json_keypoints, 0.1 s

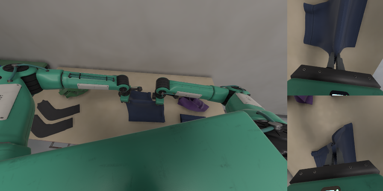R 421 -178 938, 4 -2 -100, -96 29 -5, 10. L 481 26 940, 5 -2 -100, -95 30 -5, 7. Base. Head -11 57. Camera 124 -15 1547, 53 -11 -84, -20 -98 0
{"right": {"points": [415.7, -176.1, 1058.2, 435.3, -182.6, 939.1, 406.6, -173.8, 937.7]}, "left": {"points": [475.1, 28.8, 1059.6, 468.0, 30.2, 939.1, 493.4, 22.2, 940.4]}, "base": [0.0, 0.0, 0.000], "head": [-0.200, 1.001]}

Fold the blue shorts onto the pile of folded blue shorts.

{"right": {"points": [420.4, -172.0, 1095.2, 442.6, -178.6, 976.8, 417.5, -171.7, 974.6]}, "left": {"points": [475.1, 34.0, 1096.8, 473.7, 34.0, 976.1, 497.3, 27.3, 978.4]}}
